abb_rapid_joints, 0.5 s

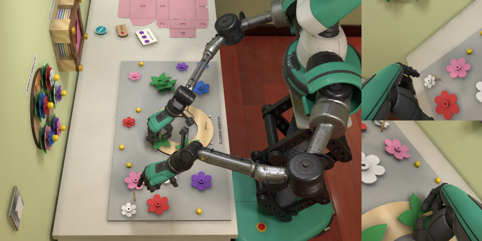R joints 66 11 -89 70 36 -52 54, 551 74 22, 0 1 -100, 93 36 0, 6, tips 17 30 106, 18 59 108, 6 43 71, -9 40 63, -22 40 57. L joints 85 70 -95 97 63 -47 39, 552 347 145, 0 1 -100, -100 -1 0, 72, tips 15 12 123, 15 -105 124, 6 -44 75, -10 -40 66, -21 -39 60. Torso joints 327. Base. Camera 521 1194 1491, -3 -64 -77, -100 1 2
T_ROB_R: MoveAbsJ [65.7,10.8,-88.5,70.4,36.2,-51.9,54.2], vmax, fine, tool0;
T_ROB_R: g_MoveTo 5.9;
T_ROB_R: Set_thumb [17.4,30.4,105.9];
T_ROB_R: Set_index [18.1,59.3,108.1];
T_ROB_R: Set_middle [6.3,43.4,70.8];
T_ROB_R: Set_ring [-9.5,40.5,62.9];
T_ROB_R: Set_little [-21.6,39.8,56.8];
T_ROB_L: MoveAbsJ [85.1,69.8,-94.9,97.2,62.5,-47.3,39.4], vmax, fine, tool0;
T_ROB_L: g_MoveTo 71.9;
T_ROB_L: Set_thumb [15.1,12.3,123.0];
T_ROB_L: Set_index [15.1,-105.5,123.7];
T_ROB_L: Set_middle [6.1,-43.7,74.6];
T_ROB_L: Set_ring [-9.8,-40.0,66.2];
T_ROB_L: Set_little [-20.9,-38.7,59.8];
Set_torso [326.9];
Set_base [0.0,0.0,0.0];

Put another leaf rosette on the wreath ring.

T_ROB_R: MoveAbsJ [66.6,12.8,-85.9,72.4,41.8,-52.3,51.2], vmax, fine, tool0;
T_ROB_R: g_MoveTo 10.9;
T_ROB_R: Set_thumb [17.4,26.4,106.7];
T_ROB_R: Set_index [18.1,63.1,108.1];
T_ROB_R: Set_middle [6.3,43.4,72.0];
T_ROB_R: Set_ring [-9.5,40.4,63.0];
T_ROB_R: Set_little [-20.6,39.8,57.6];
T_ROB_L: MoveAbsJ [85.1,69.9,-94.9,97.4,62.4,-47.4,39.5], vmax, fine, tool0;
T_ROB_L: g_MoveTo 71.6;
T_ROB_L: Set_thumb [15.1,12.0,123.1];
T_ROB_L: Set_index [15.0,-105.7,124.2];
T_ROB_L: Set_middle [6.3,-43.2,74.5];
T_ROB_L: Set_ring [-9.9,-40.1,66.1];
T_ROB_L: Set_little [-20.9,-38.4,60.5];
Set_base [-0.1,0.0,0.0];
